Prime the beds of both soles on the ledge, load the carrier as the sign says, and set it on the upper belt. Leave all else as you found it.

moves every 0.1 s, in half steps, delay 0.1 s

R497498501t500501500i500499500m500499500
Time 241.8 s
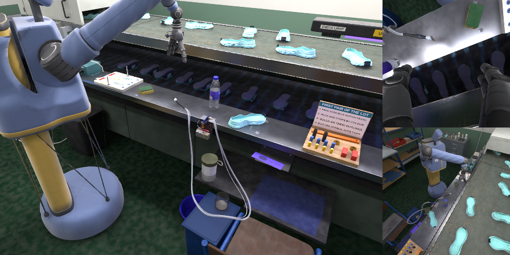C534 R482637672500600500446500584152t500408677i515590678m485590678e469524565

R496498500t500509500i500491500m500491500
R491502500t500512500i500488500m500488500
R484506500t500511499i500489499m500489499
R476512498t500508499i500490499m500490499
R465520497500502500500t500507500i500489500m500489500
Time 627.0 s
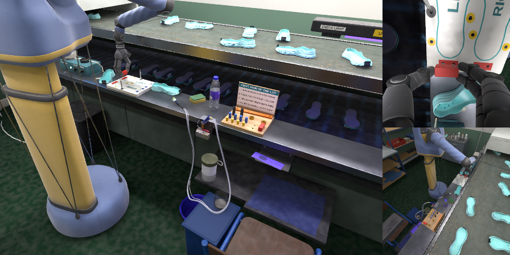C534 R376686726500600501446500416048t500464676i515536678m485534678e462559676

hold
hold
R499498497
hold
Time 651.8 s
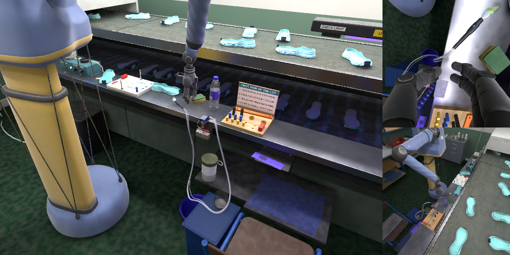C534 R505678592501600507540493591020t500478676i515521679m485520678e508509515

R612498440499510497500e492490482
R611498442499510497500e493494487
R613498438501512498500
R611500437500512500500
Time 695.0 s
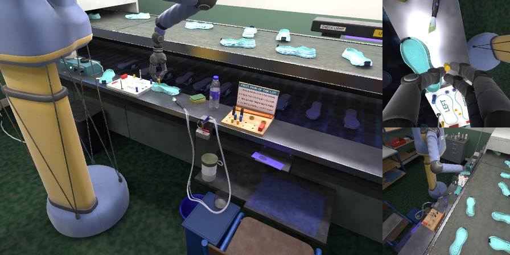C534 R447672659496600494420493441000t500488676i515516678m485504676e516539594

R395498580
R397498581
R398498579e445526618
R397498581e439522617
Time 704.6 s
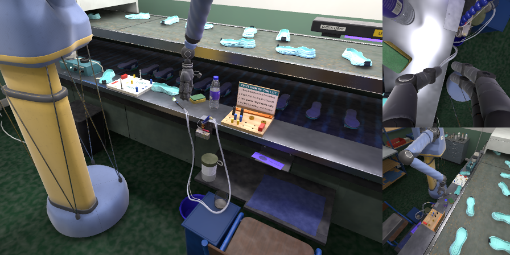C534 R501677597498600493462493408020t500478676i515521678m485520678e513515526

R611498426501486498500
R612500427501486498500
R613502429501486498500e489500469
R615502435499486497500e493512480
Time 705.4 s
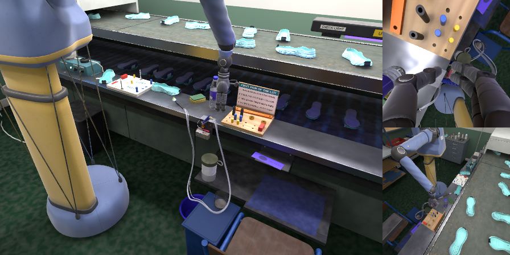C534 R549678568500600493481493402020t500478676i515521678m485520678e508510514

R550520479
R523522492499498497500
R505516496
R498508499
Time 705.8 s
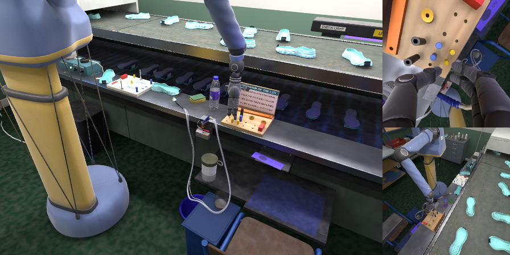C534 R562683563500600493486493401020t500478676i515521678m485520678e510512520

R496500498
hold
hold
hold
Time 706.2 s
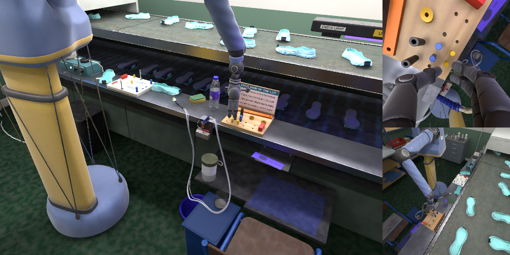C534 R562684563500600493486493401020t500478676i515521678m485520678e511513521

hold
hold
R496496500
hold
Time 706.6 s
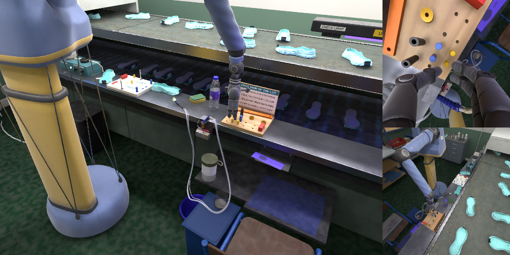C534 R562684563501600493486493401020t500478676i515521678m485520678e511513521

hold
R498496499
hold
hold
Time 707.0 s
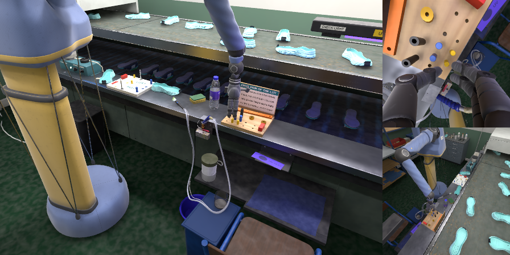C534 R562684563501600493486493401020t500478676i515521678m485520678e511513521

R496504498
R496514498
R496526498
R497532501501500498500
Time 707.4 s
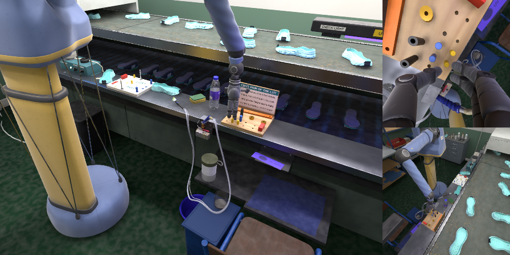C534 R562686563500600493486493401020t500478676i515521678m485520678e511513522

R497528501
R497516496
R496506498
hold
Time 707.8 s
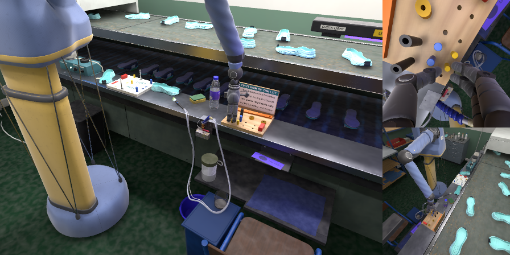C534 R562692563501600493486493401020t500478676i515521678m485520678e513516526

hold
hold
hold
hold
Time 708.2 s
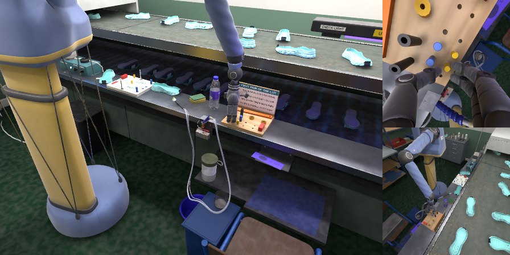C534 R562692563501600493486493401020t500478676i515521678m485520678e513516526

hold
Rt500505500i500494500m500496500
hold
Rt500505500i500494500m500496500
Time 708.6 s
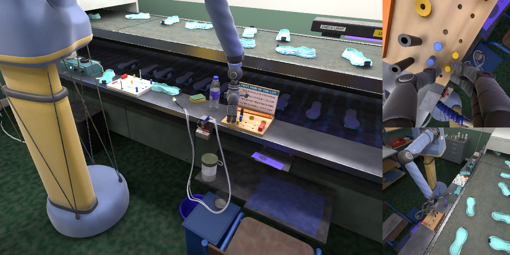C534 R562692563501600493486493401018t500479676i515520678m485520678e513516526

Rt500505500i500494500m500496500
Rt500505500i500494500m500496500
Rt500499500i500499499m500496500
Rt500499500m500495500
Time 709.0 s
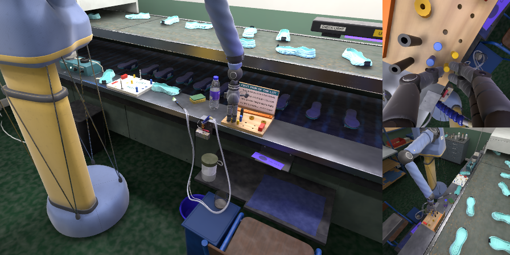C534 R562692563501600493486493401007t500485677i515515679m485514678e513516526

Rm500495500
Rm500495500
Rt500502499i500498500m500500499
Rt500505498i500496499m500499499
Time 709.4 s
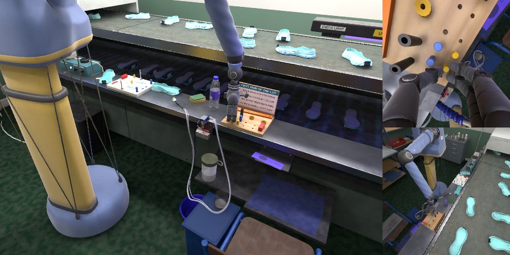C534 R562692563501600493486493401006t500483677i515515678m485509678e513516526

Rt500508497i500494498m500498498
R498492499t500508497i500493497m500497498
R498480499m500497499
R496460498t500505498i500492497
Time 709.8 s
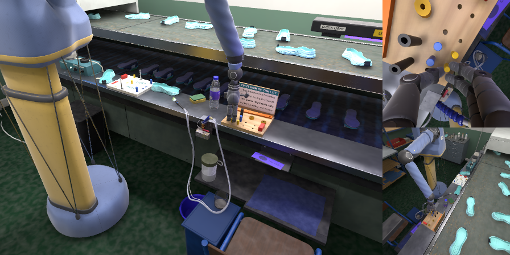C534 R562692563501600493486493401002t500486676i515515678m485507676e513516526

R496432500e486484463
R479416505e480478448
R442422519e478480452
R408442535e483484464
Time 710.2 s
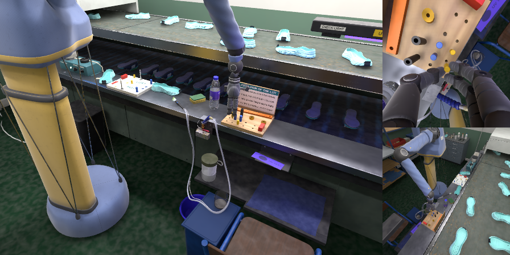C534 R560680564501600493486493401001t500487676i515515678m485505676e509511516

R387466545500502500500e492496482
R378484552e497498496
R380492558e508504515
R380496562499502502500e512512525
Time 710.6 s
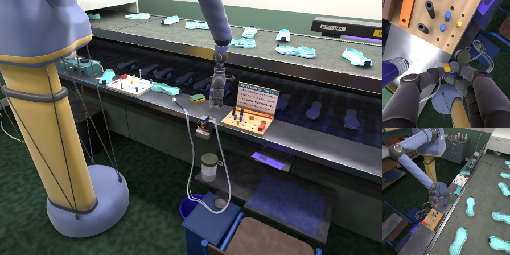C534 R539672573502600493485494401001t500487676i515515678m485505676e506508509

R383494569e517516536
R384496571501502503500e520520543
R387494571e523522546
R388494572e521526554
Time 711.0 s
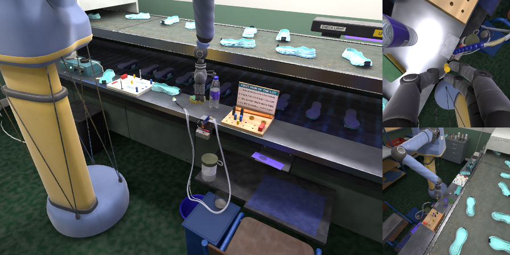C534 R515672587502600493484493402001t500487676i515515678m485505676e508511515

R389494574499502502500
R394494579
R400496584i500491497
R403496591
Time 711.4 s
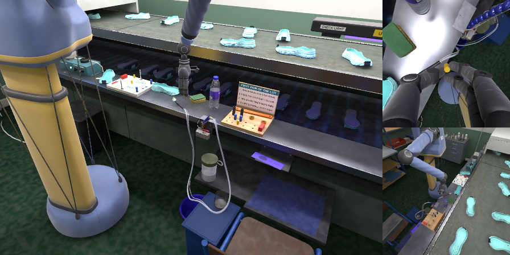C534 R492671604501600493483493402001t500487676i515515678m485505676e514517529

R407494595500502500500
R413494598
R416494600499502502500e512536625
R413496601e506534631
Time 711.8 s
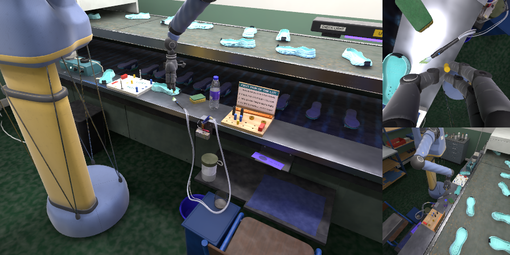C534 R473671624501600493482493402001t500487676i515515678m485505676e518525553

R411496597e497534635
R406496590500502500500e489534633
R400496584e483532632
R395498580e475536630
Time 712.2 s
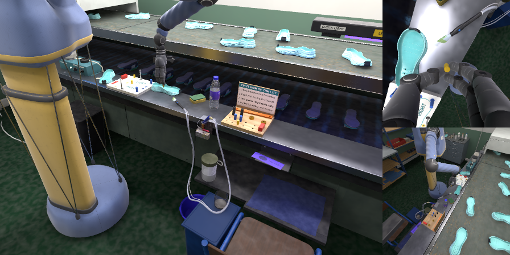C534 R455671645501600493481493402001t500487676i515515678m485505676e518533583

R392498578e468534630
R392498578500502500500e459534630
R395498577e452530626
R393498576t500504499i500490496e444530624
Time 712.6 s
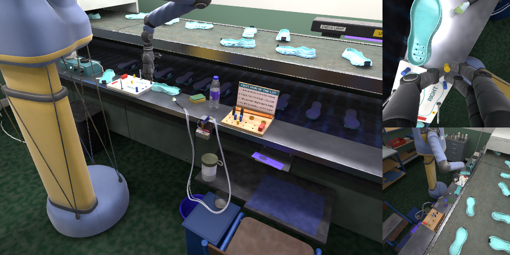C534 R433671663501600493480493402001t500487676i515515678m485505676e511540613

R392498578502502501500e440524620
R395498577
R393498576
R393498576
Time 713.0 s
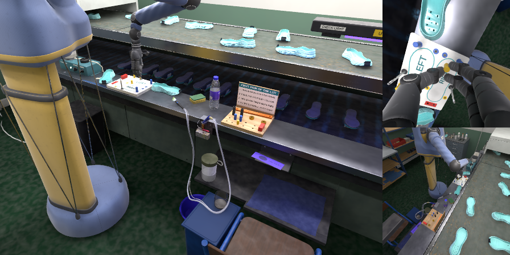C534 R411671680500600493479493403001t500486676i515514678m485505676e498546640

R395498577500502500500
R398506575e413504601
R411524563e415492595
R433540548e433504566
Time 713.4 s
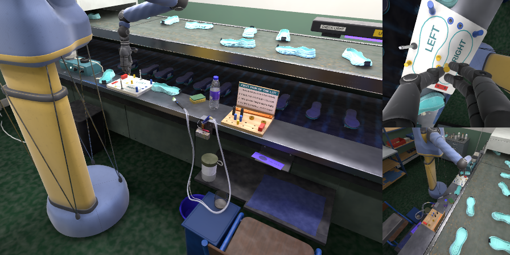C534 R389672697500600492478492403001t500486676i515514678m485505676e480550663

R463554523
R487554507
R499540497
R501522498
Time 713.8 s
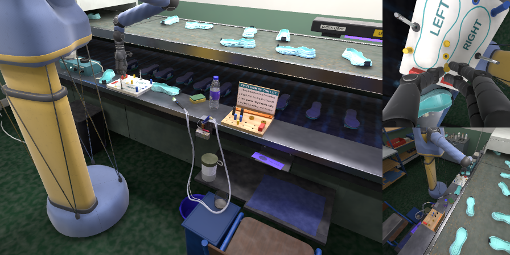C534 R380683704500600492478492403001t500486676i515514678m485505676e470553672

hold
R498500499501502498500
hold
hold
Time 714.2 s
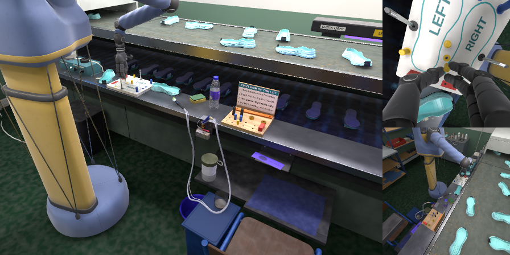C534 R380686704500600493477493403001t500486676i515514678m485505676e469555671

hold
hold
hold
R497498496
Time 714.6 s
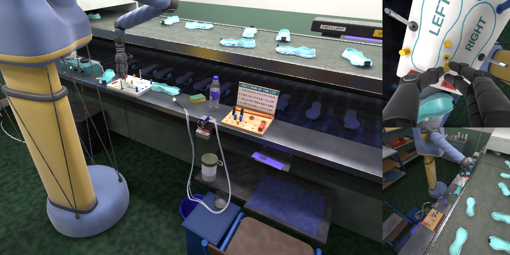C534 R380686704500600493477493403001t500486676i515514678m485505676e469555671

hold
hold
R498498499
hold
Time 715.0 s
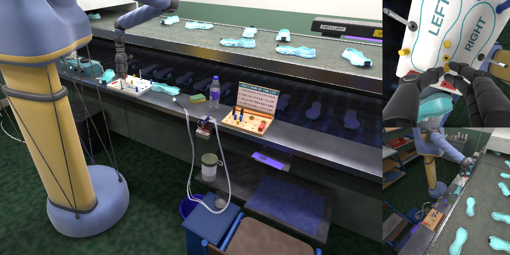C534 R380686703501600493477493403001t500486676i515514678m485505676e469555671

hold
R506500497503500499500
R515504492506500501500
R515508492506500501500
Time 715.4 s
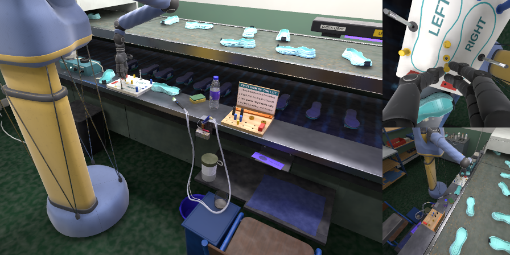C534 R381686703501600494477494403001t500486676i515514678m485505676e470555671

R510510494504500500500
R504508497
hold
hold
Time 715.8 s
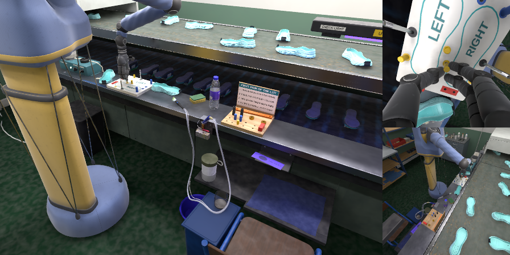C534 R384688702500600497477497403001t500486676i515514678m485505676e473557668

hold
hold
hold
hold
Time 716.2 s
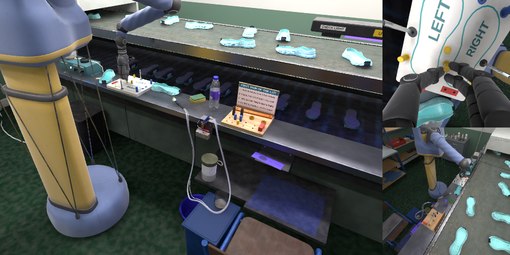C534 R384688702500600497477497403001t500486676i515514678m485505676e473557668

hold
hold
R498498499
R498500499
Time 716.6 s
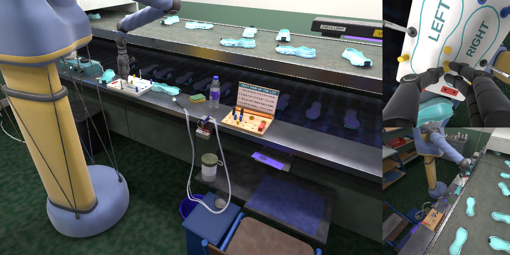C534 R384688702500600497477497403001t500486676i515514678m485505676e473557668

R498502499
R498502499
R498502499
R498502499
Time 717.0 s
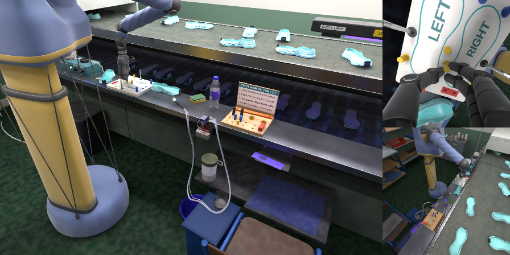C534 R384689702500600497477497403001t500486676i515514678m485505676e473557667

R496502498
R496504498
R498506499
R498508499
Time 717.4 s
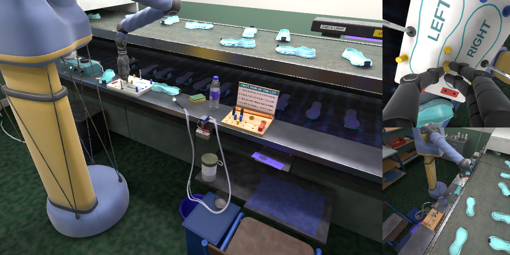C534 R384690702500600497477497403001t500486676i515514678m485505676e472558667

R498508499
R498506499
R498504499
hold
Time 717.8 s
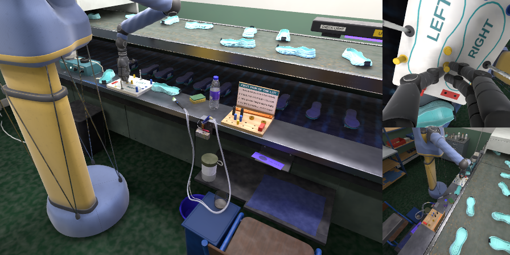C534 R384692702500600497477497403001t500486676i515514678m485505676e472559667

R498498499
hold
hold
hold
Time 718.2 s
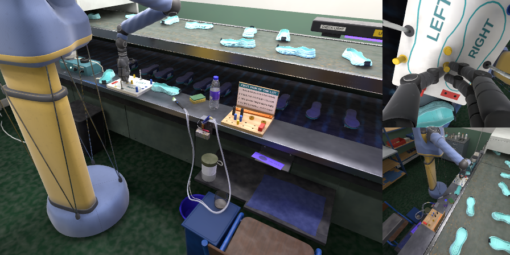C534 R384692702500600497477497403001t500486676i515514678m485505676e472559667

hold
hold
Rm500499500
Rt500502499i500495498
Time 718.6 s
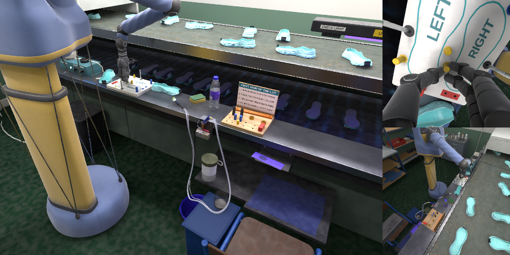C534 R384692702500600497477497403001t500486676i515514678m485505676e472559667

Rt500499500i500501500m500501500
Rt500498500i500502500m500502500
Rt500497500i500503500m500504500
Rt500496500i500503500m500505500
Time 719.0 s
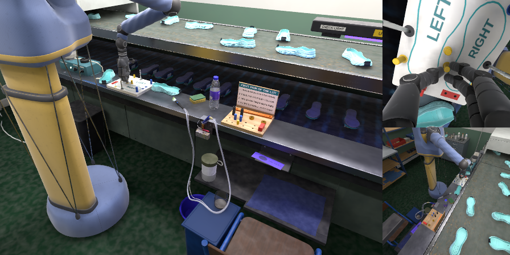C534 R384692702500600497477497403003t500485676i515516678m485506676e472559667

Rt500494500i500506500m500511501
Ri500503500m500511502
hold
Rm500505501
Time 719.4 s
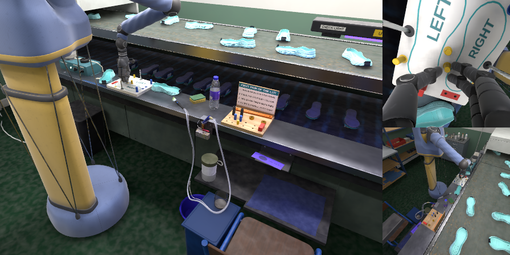C534 R384693702500600497477497403016t500479676i515521678m485515677e472559667

hold
R498488499
R498476499
R502452496500498500500
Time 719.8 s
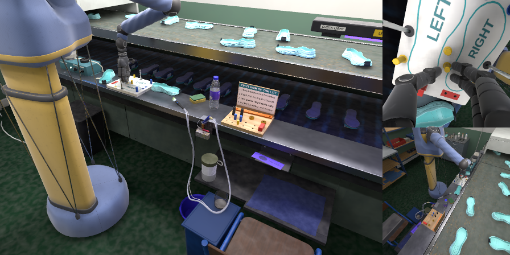C534 R384692702500600497477497403020t500478676i515521678m485520678e472559667

R508426489
R535422469500496500500
R569438444500492500500
R596462424500490500500e588456413
